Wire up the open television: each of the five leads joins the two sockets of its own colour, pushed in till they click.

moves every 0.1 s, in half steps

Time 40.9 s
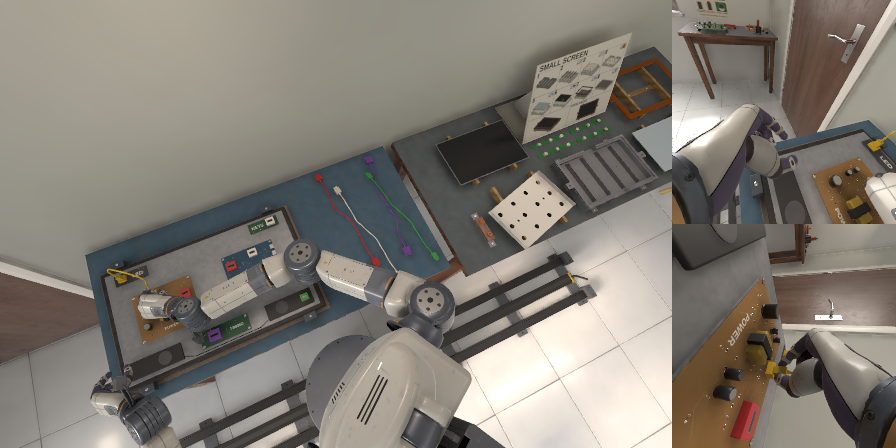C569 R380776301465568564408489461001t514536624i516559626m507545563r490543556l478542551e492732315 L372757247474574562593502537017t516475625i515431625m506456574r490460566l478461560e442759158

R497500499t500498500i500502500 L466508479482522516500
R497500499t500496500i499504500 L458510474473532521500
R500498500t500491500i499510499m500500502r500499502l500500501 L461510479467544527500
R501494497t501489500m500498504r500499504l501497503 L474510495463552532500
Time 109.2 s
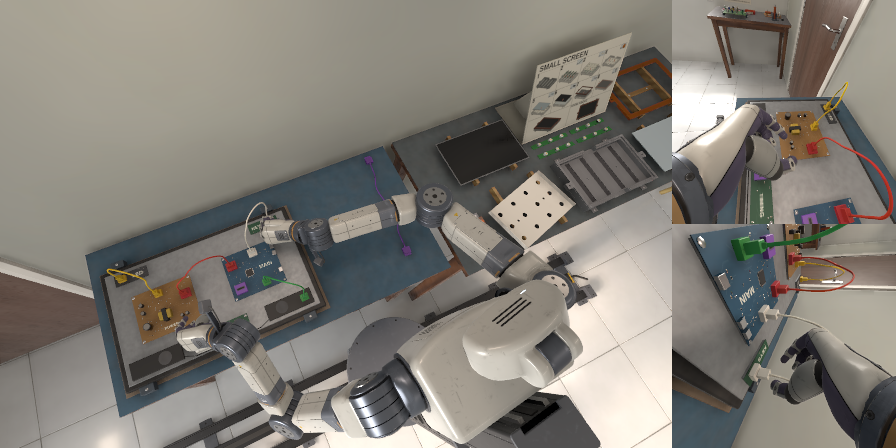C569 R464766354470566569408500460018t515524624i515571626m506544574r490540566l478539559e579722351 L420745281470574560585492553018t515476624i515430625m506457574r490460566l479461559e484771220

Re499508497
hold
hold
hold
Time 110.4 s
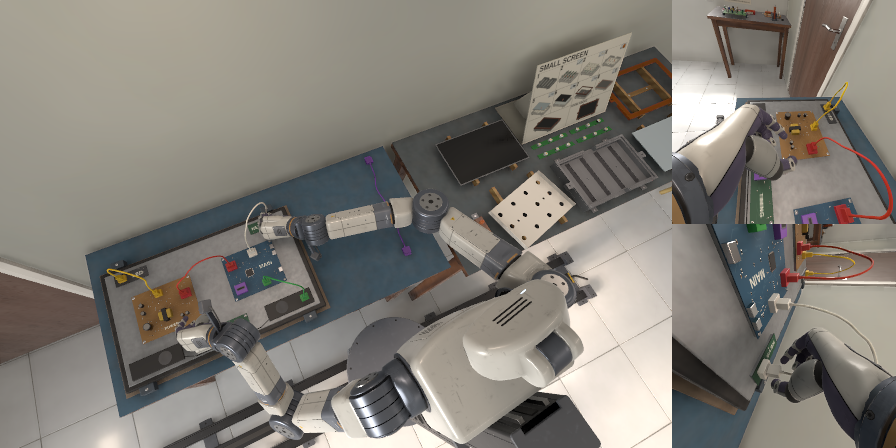C569 R461773360470566568408499460016t515525625i515569625m506543574r490540566l478539560e577725349 L420745281470574560585492552018t515476624i515430625m506457574r490460566l479461559e484771220

R498508506
hold
hold
Rt500507500i500495500
hold
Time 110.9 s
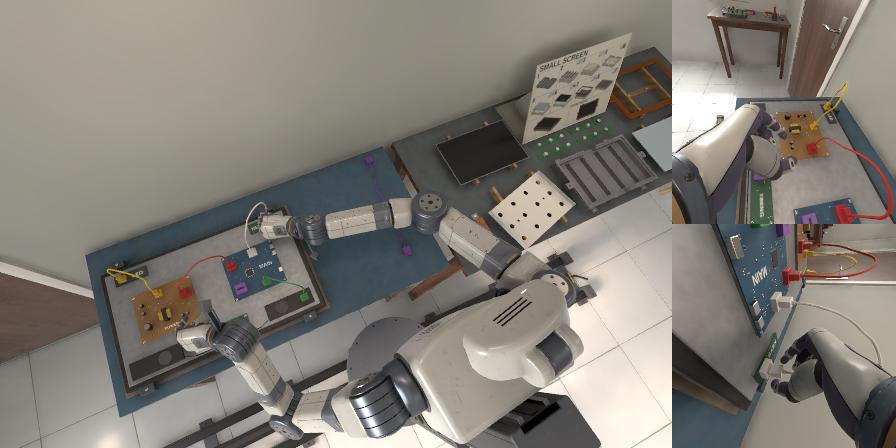C569 R461774361470566568408499460016t515525625i515569625m506543574r490540566l478539560e577726348 L420745281470574560585492552018t515476624i515430625m506457574r490460566l479461559e484771220

Rt500507500i500495500
Rt500506500i500495500
Rt500505500i500494500
Rt501506498i501494498
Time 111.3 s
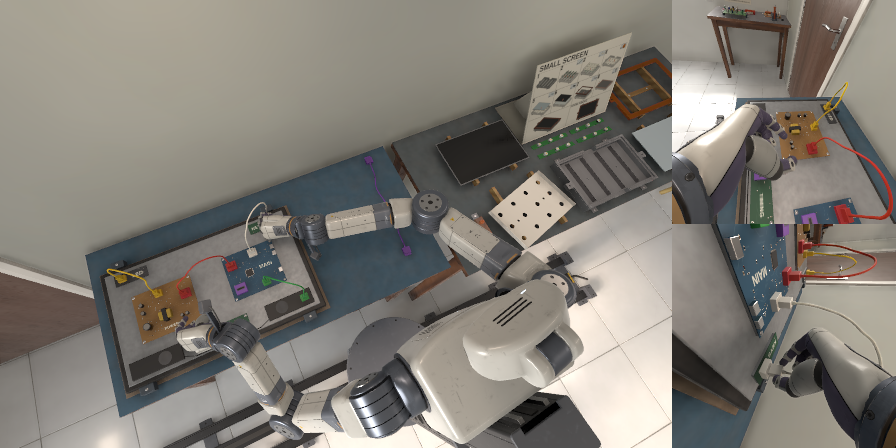C569 R461774361470566568408499460006t515533625i515564626m506543574r490540566l478539560e577726348 L420745281470574560585492552018t515476624i515430625m506457574r490460566l479461559e484771220

Rt502517494i503483494m500500497r500500498l501501498
Rt503527488i505474488r500500497
Rt503530487i505472487m500500497l501500497
Rt503530487i505471487m500500497r500500497l501500497
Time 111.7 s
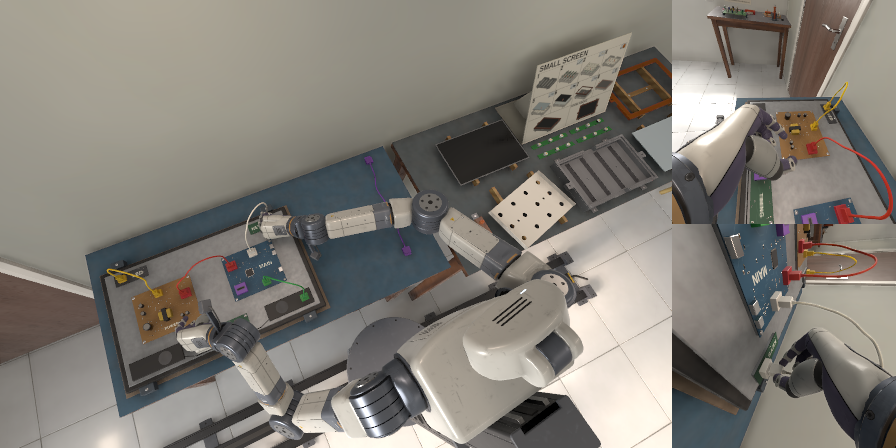C569 R461774361470566569408499460003t515534624i515562625m506543572r490540564l479540558e577726348 L420745282470574560585492552018t515476624i515430625m506457574r490460566l479461559e484771220

Rm500500497r500500497
R500500500m500500497l500500498
Rm500500497r500500497l500500498
hold
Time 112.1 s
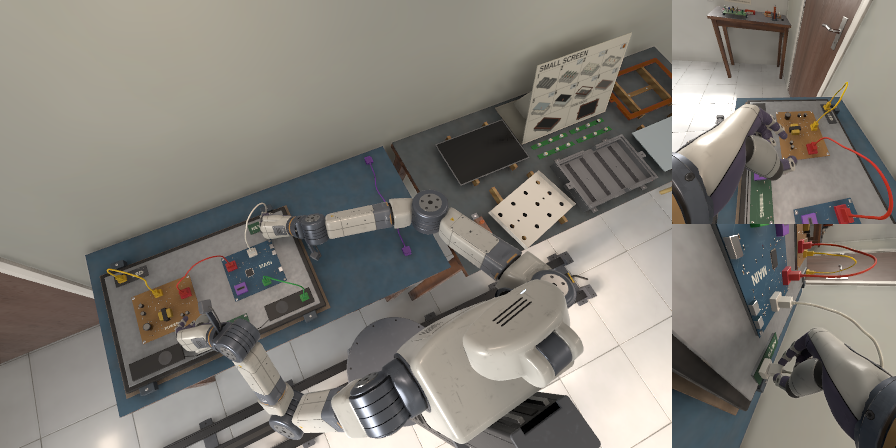C569 R461774361470566569408499460003t515535624i517562625m506544567r491540559l479540554e577726348 L420745281470574560585492552018t515476624i515430625m506457574r490460566l479461559e484771220

Rt504529487m500500497r500501497l500501498
R502504501
R502508501m500500497l500501498
R503512502i504470486m500501498r499501499
R502516504
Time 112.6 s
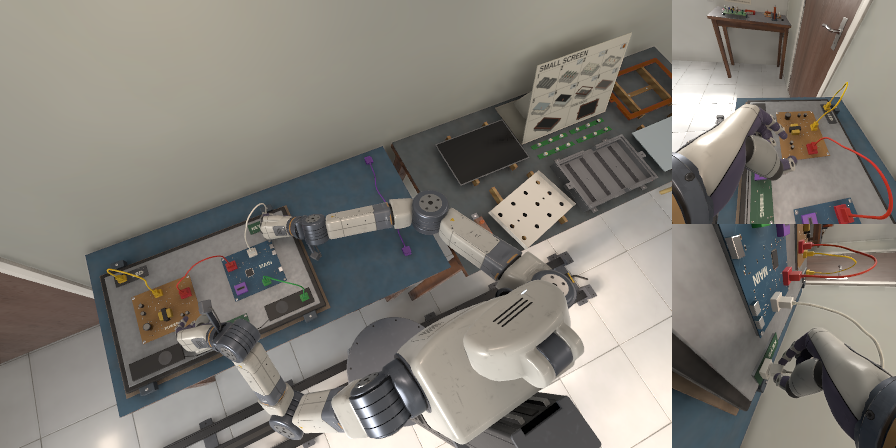C569 R461774361469566569408499460003t515535624i517562625m507544564r491541557l479541552e577726348 L420745281470574560585492552018t515476624i515430625m506457574r490460566l479461559e484771220

R503518507
R503522507t506529487m500501499r500501499l500501499
R503524507499500497500
R504526508
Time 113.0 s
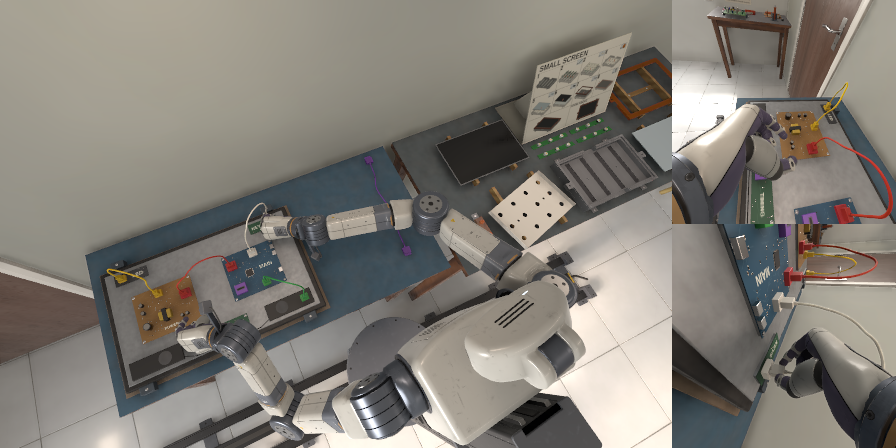C569 R461775361469566569408499460003t513535624i515562625m507545563r490542556l478541551e577727348 L420744281470574560585492552018t515476624i515430625m506457574r490460566l479461559e484771220

R503528509
hold
R503526507
hold
hold
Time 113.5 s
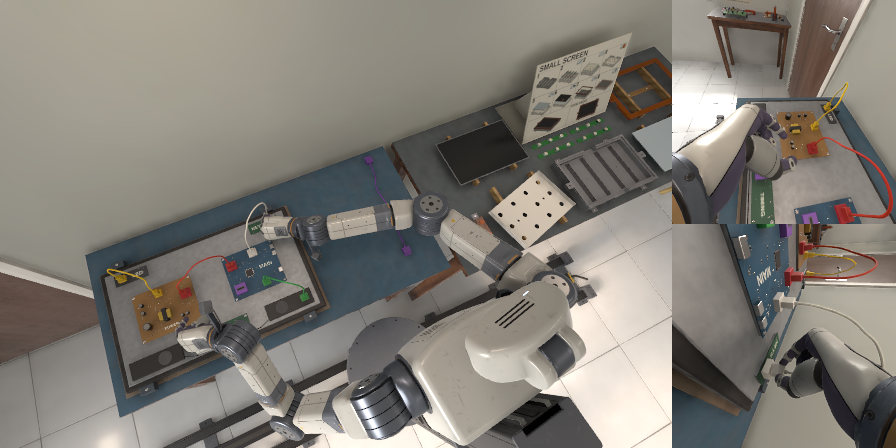C569 R461775361468565569409498459003t512535624i515562625m507545562r490542556l478542551e578727348 L420744281470574560585492552018t515476624i515430625m506457574r490460566l479461559e484771220

hold
R503526509
hold
R504528508
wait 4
R506528509
R508528510
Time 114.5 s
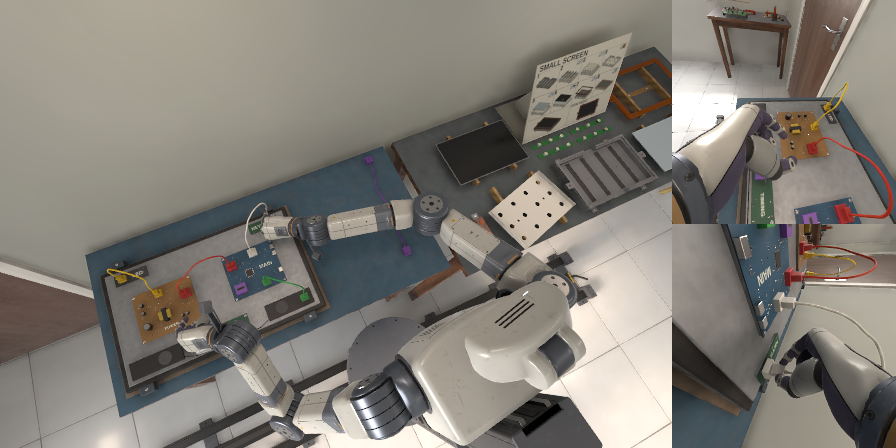C569 R461775361468565569409498459003t512536624i515563625m507545562r490542556l478542551e578727348 L420744281470574560585492552018t515476624i515430625m506457574r490460566l479461559e484771220

hold
R509528511
hold
hold
hold
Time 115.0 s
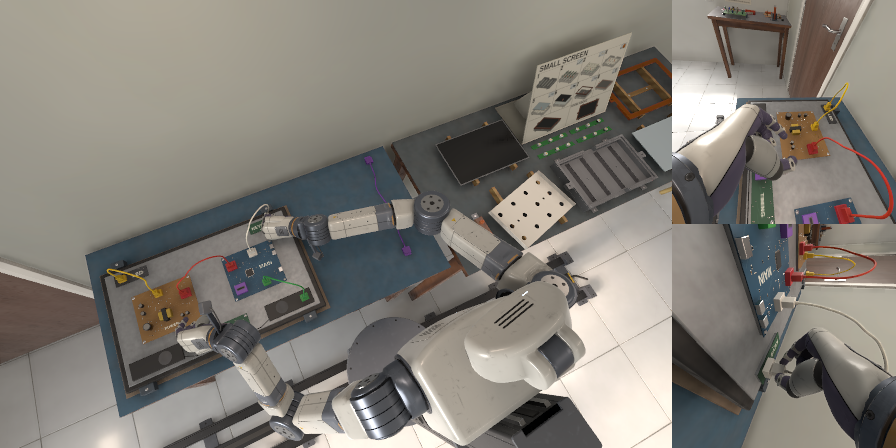C569 R462775361468565569409498459003t513536624i515564625m507545562r490542556l478542551e579727349 L420744281470574560585492552018t515476624i515430625m506457574r490460566l479461559e484771220

hold
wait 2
R504514505499502497500t503514495i503484495 L500496514497506505500
R502502501500500500500t501500500i500499500 L504486527495514511500
R500500500t500498500i500502500 L509472547490528522500
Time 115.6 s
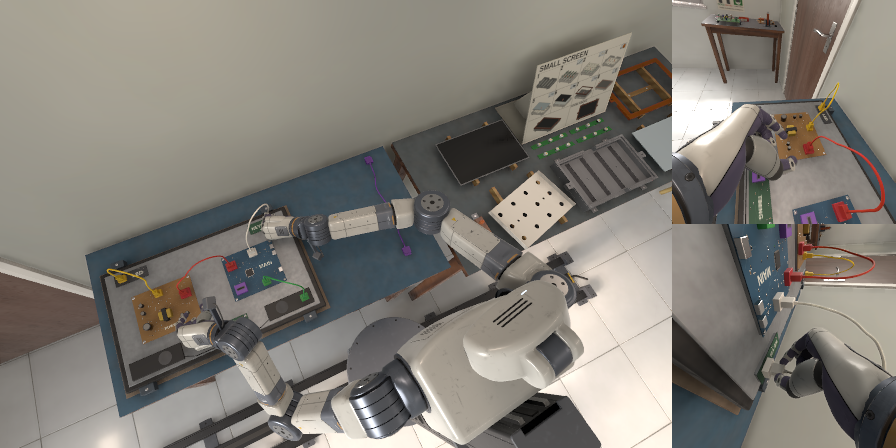C569 R462775361467565569409497459005t513535624i515565626m507545562r490542556l478542551e579728349 L421743284470574560588497547018t515476624i515430625m506457574r490460566l479461559e484770220

R502500501t500496500i500504500 L514458562487540530500
R500498500t500488500i500509500m500500502r500499502l500499501 L520446578483550539500
R501496498t501488500i500509499m500498507r500497503l501497503 L526442587480556544500e458462484
R502490494i500504500m500498507r500499506l500499504 L534444593479562549500e457458481
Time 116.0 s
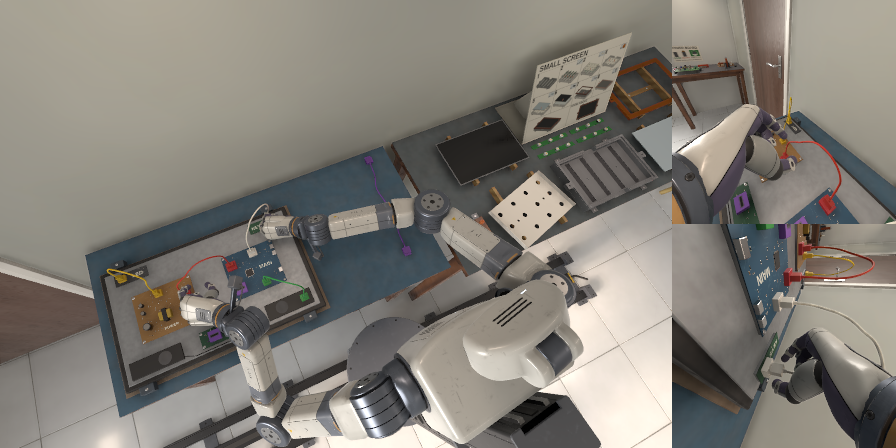C569 R462774361468565569409498459020t514524624i515574625m507544567r490540558l478540553e579727349 L425732300471574561595527513018t515476624i515430625m506457574r490460566l479461559e477765218

R506484487i500499500m500499508r500499504l500499503 L541452593479562549500e460458480
R515474478t501499500m500500505r500500503l500501504 L555464590481562550500e469462482
R523466472496500499500i500498500m500500504r500500502l501499504 L566476588481562550500
R537462470488500497500r500500502l501499504 L577486586481564550500
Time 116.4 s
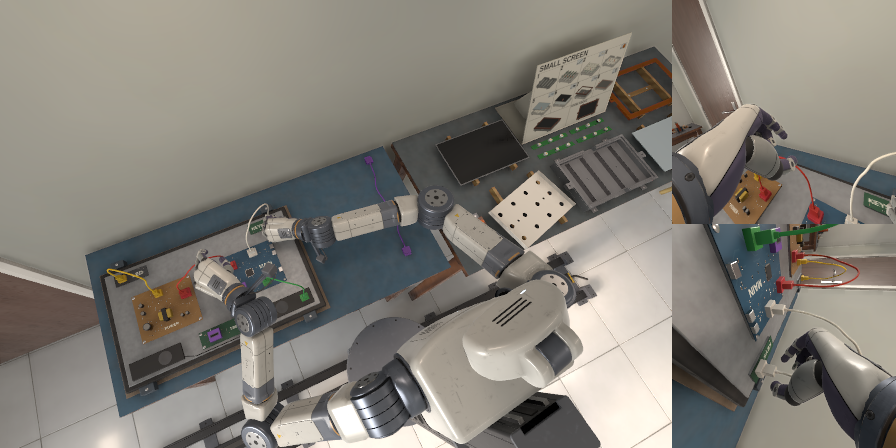C569 R465769356468566567409497459021t515522624i515572626m507543573r490540563l479540558e581726352 L436725318472573562577555470018t515476624i515430625m506457574r490460566l479461559e470757215

R549466473481500492500r500500502e535474533 L583490585481562550500
R564474480470502487500r500500502e548470540 L586492584483562551500
R573482489461502486500r500500502e554470541 L584494583483562551500
R578488492453502483500e558474539 L583494585483562551500
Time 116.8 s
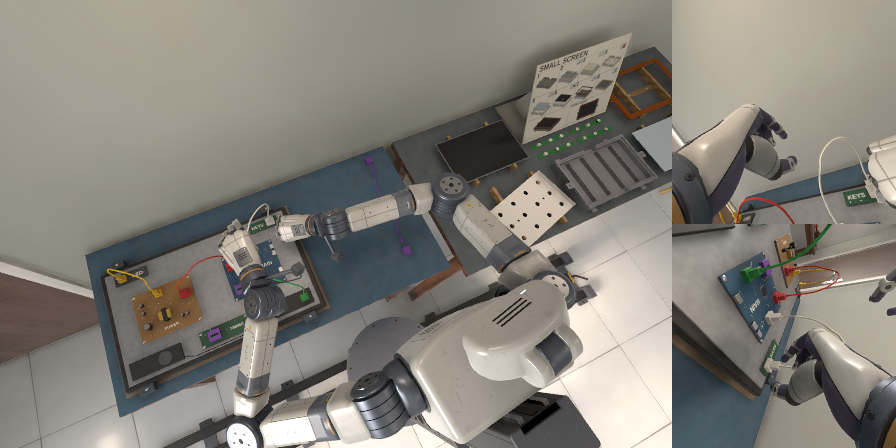C569 R477765352473579555408496460020t515522624i515572626m507543574r490540565l479539559e590721359 L450724332473572564541569440018t515476624i515430625m506457574r490460566l479461559e463748215

R580490496450502481500e563482535 L585494586483562551500
R578490495448502480500 L585492586484560552500
R578490495448502480500 L583492585484560552500
R579490493448502480500 L583492585483560554500
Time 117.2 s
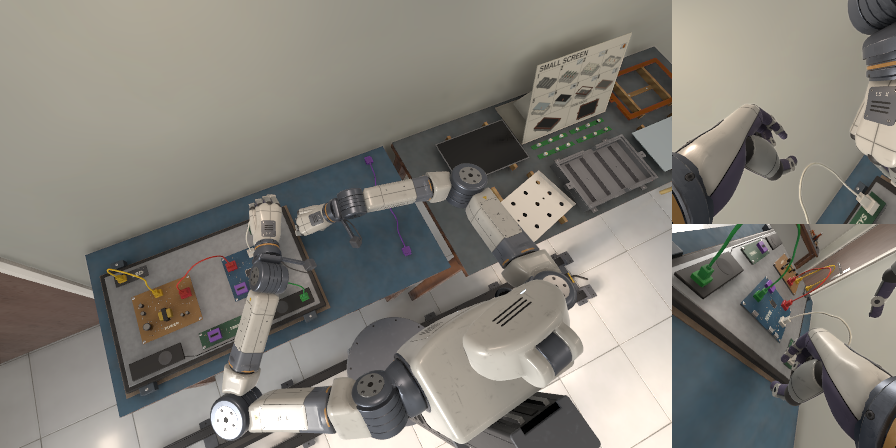C569 R493763350485595526407495463020t515522624i515572626m507543574r490540566l479539559e602718365 L467723349474570566488565425018t515476624i515430625m506457574r490460566l479461559e455737226

R581492494450502478500 L585492586483560554500
R581492494450502478500 L587492585485560555500
R579494493450502478500 L587492585485560555500
R578494495451502479500 L586492584484560557500
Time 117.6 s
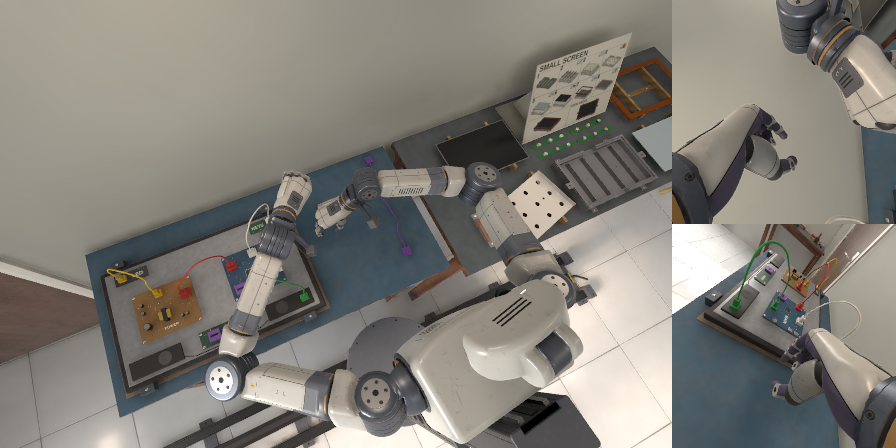C569 R509762347499600492406496466020t515522624i515572626m507543574r490540566l479539559e613721368 L483721366474568568438543434018t515476624i515430625m506457574r490460566l479461559e453727247

R578496495451502479500 L586492584485558555500
R575498495456502480500 L587490582488552550500
R570502496462502482500e545516501 L589488579490544544500
R559502499471502485500e538510501 L590482575492532533500
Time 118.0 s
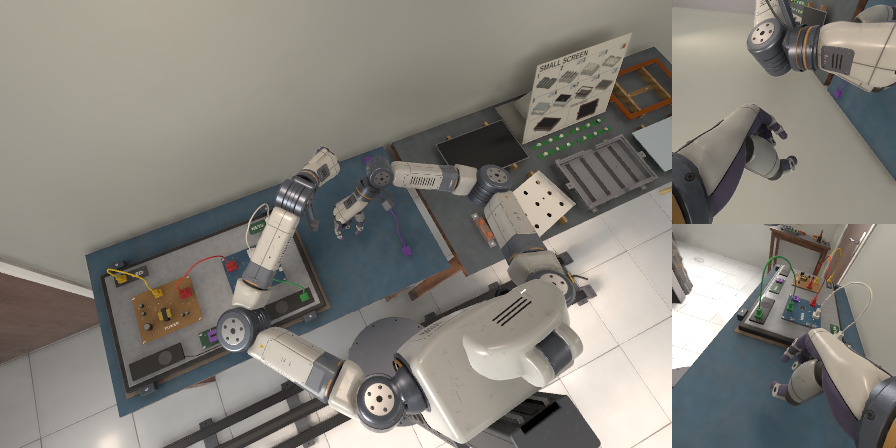C569 R525761345511592463405499468020t515522624i515572626m507543574r490540566l479539559e622725368 L501719383476566571409510459018t515476624i515430625m506457574r490460566l479461559e459718271

R549504499478502490500t500498501i500502500e533508501 L590478570494522523500t500504500i500497500
R542506499486500493500 L594474568
R538510501491500496500 L595472566i500497500
R539512502494500498500 L595472564500500500500
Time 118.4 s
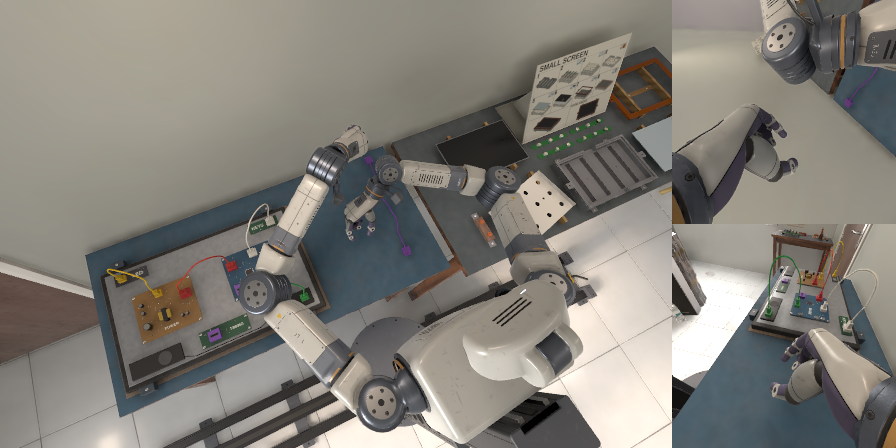C569 R535762344516586452405500469023t515520625i515574626m507543574r490540566l479539559e629727368 L521714398476566571405500468023t515480624i515427625m506457574r490460566l479461559e471711290

R542514502494500498500 L595472564
R547514502494500498500 L593474563
R551516503492500497500 L590480560
R553516504492500497500 L575502553
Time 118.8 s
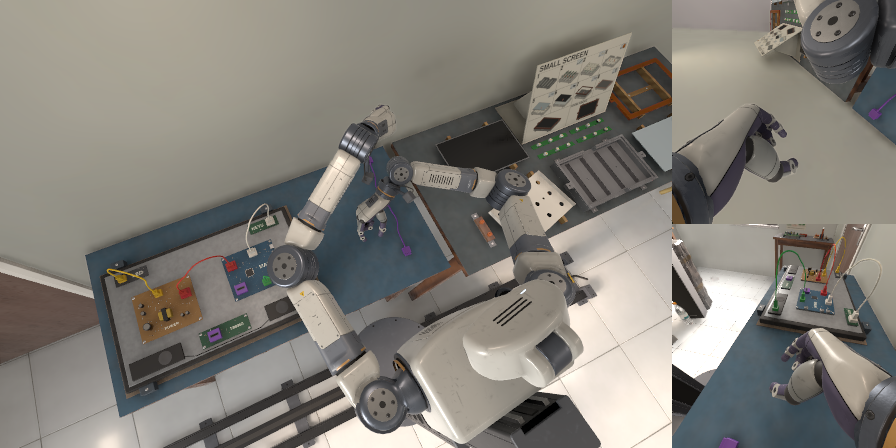C569 R543764345517584449405500469023t515520625i515574626m507543574r490540566l479539559e638729367 L537710409476566571405500469023t515480624i515426625m506457574r490460566l479461559e487705304

R553518504492500497500 L561526546
R550520505492500497500 L537562535
R548522504492500497500 L521588526
R547524505492500497500e539500492 L508608517
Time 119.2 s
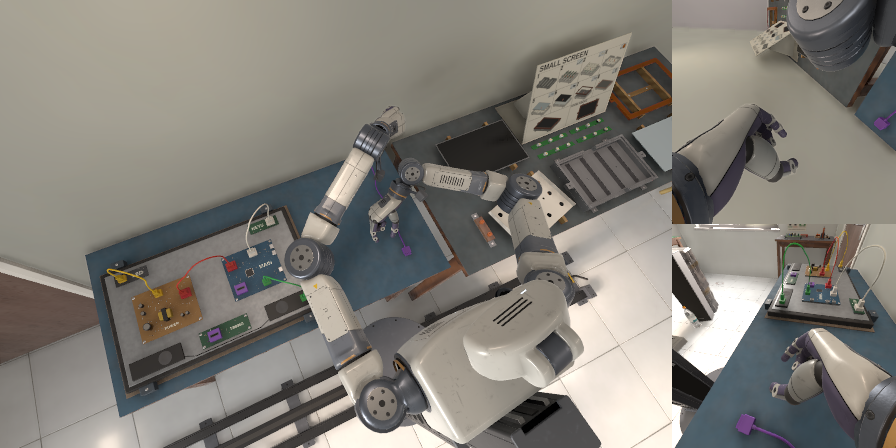C569 R555769345518581444405500469023t515520625i515574626m507543574r490540566l479539559e647731365 L547722417476566571405500468023t515480624i515426625m506457574r490460566l479461559e496709309

R547526505492500497500e537502491 L504614515
R548528508492500497500 L503618514
R546530507492498497500 L504618515e514556493
R542528506494498498500 L504616515e513540495
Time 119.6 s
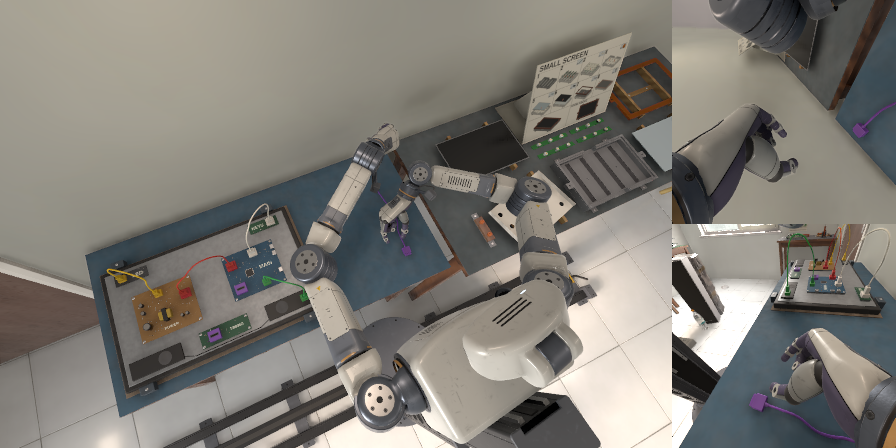C569 R564774346520577440405500468023t515520625i515574626m507543574r490540566l479539559e654732363 L548746420476566571405500468023t515480624i515426625m506457574r490460566l479461559e499721308

R537528506495500497500 L503618514e513522499
R534526506 L503618514e517510504
R532524507497500498500 L503616514e527516506
R525520505 L503606514e537530506
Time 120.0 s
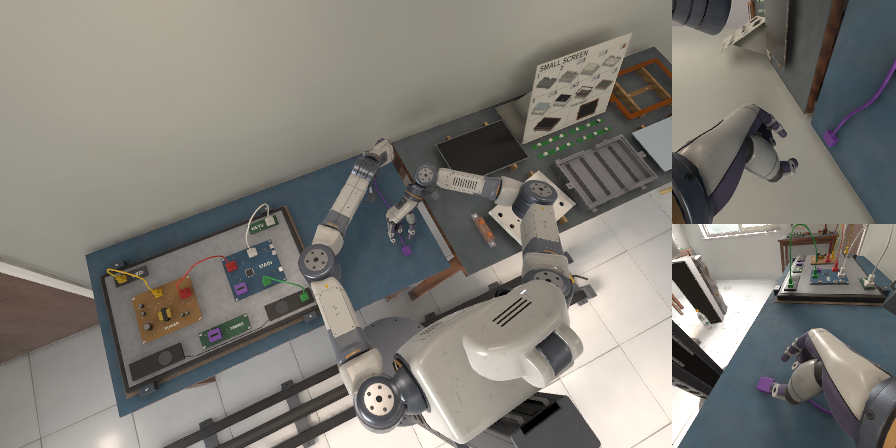C569 R571779348521575438405500469023t515520625i515574626m507543574r490540566l479539559e658733361 L548769423476566571405500468023t515480624i515426625m506457574r490460566l479461559e502725309

R519516503 L502590511
R513512502498500499500 L502564508
R511508502 L501542503
R506506502 L502520501
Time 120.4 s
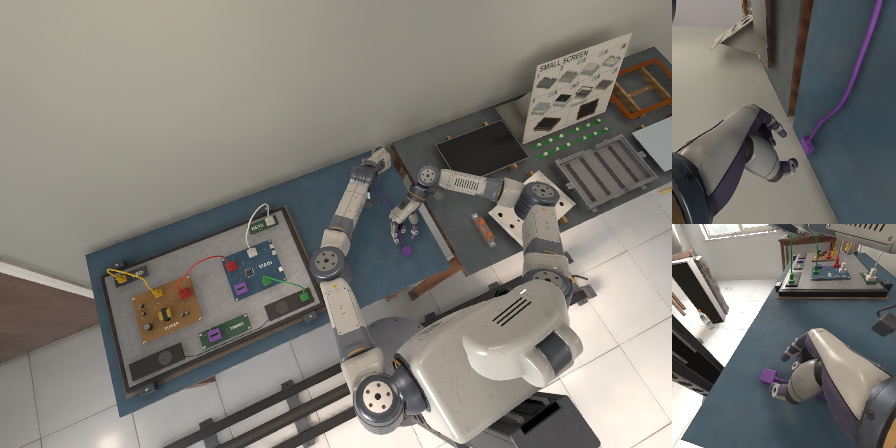C569 R573781348521575437405500469023t515520625i515574626m507543574r490540566l479539559e660734360 L548781424476566572405500469023t515480624i515426625m506457574r490460566l479461559e509731309

hold
hold
hold
R501506491t500505499i500496499 L499508502500498500500t500497500i500503500
R504514483t501510498i501492498m500500498r500500498l500500498 L498518503500496500500t501490499i501510499m500500498r500500498l500500499
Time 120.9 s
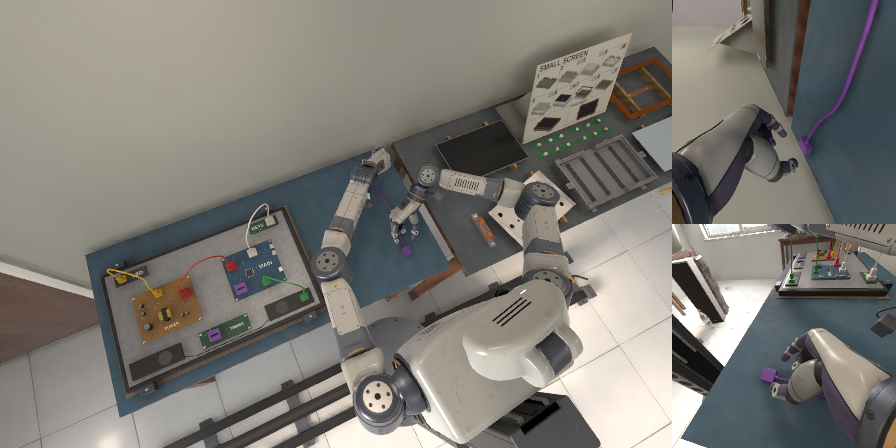C569 R574782348521575437405500469023t515520625i515574626m507543574r490540566l479539559e661734360 L548782424476566572405500469023t515480624i515426625m506457574r490460566l479461559e510732309

R508524477t500504500i500497500m499500500r500500501l500501500 L499528504500496500500t500495500i500505500m500499500r500500499l501500500
R508528477t500505499i500496499m500500499r500500499l500500499 L501530506500496500500t500501500i500499500m500500501r500500501
R507528483t500495501i500503501m500500502r500500501l500500501 L499528504r500500501l500500501
R503524492t500503500i500497500 L499522502t500498501i500504500
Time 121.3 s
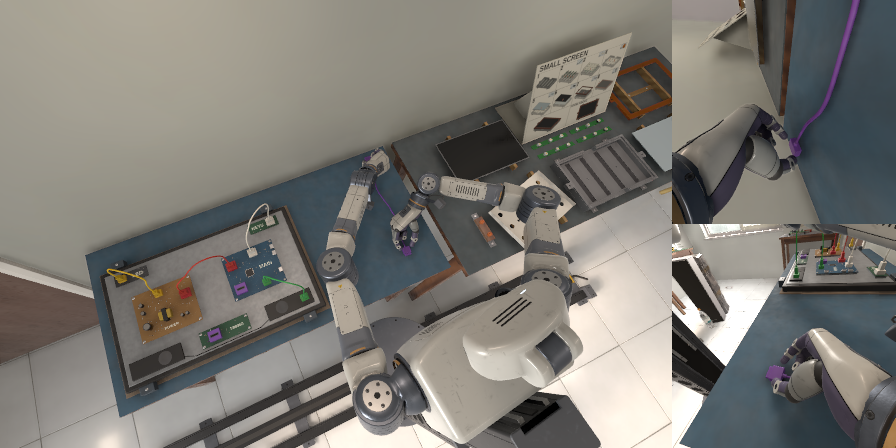C569 R575787343521575437405500469014t515527624i515568624m506543573r490540565l479539559e662736358 L548787425474566571406500466018t515477624i516430625m506457574r490460566l479461559e515734309

R501518498i500499501 L500514500t500496500i499505500
R498510499i500497500 L500508500t500495500
R500504500t500504500i500497500 Lt500495500i500505500
Rt500499500i500496500 Lt500501500i501506500
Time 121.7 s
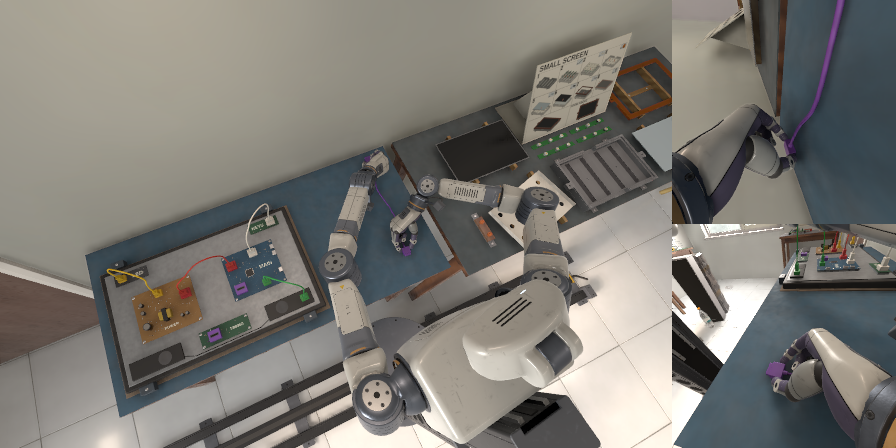C569 R575789343521575437405500469012t515528624i516567625m506543574r490540566l479539559e662737358 L548789425474566571406500466013t515473624i515434626m506457575r490460566l478461560e516735309

Rt500502500i500498500 Lt501497499i501504499
R500502500t500510497i501490497m500500498r500501498l500500499 Lt501489497i501511496m500500497r500500498l501500498
Rt501518495i502484495m500500497r500500497l501500497 Lt502480494i502516494r500500497
Rt501519494i502482494m500500497 Lt502479494i503518494m500500497l501500497
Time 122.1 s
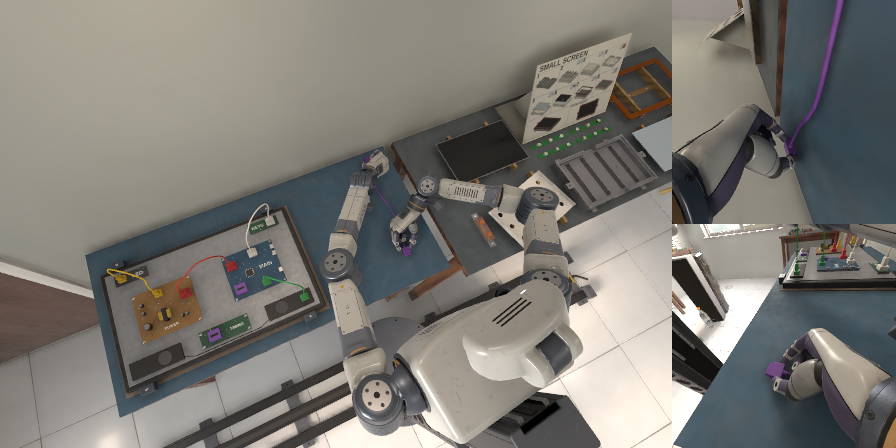C569 R575789343521575437405500469010t516529624i515565625m507543573r490541564l479539558e662737358 L548789425474566571406500466011t515472624i515437625m506456572r490460565l479461558e516735309

Rt501519494m500500497r500500497 Lm500500497r500500497
Ri503482494m500500497r500500497l501501498 Li503518494m500500497r500500497l501500497
Rm500500497l501500498 Lm500500497
Rm500500497r500500497l500500498 Lm500500497r500500497l500500498
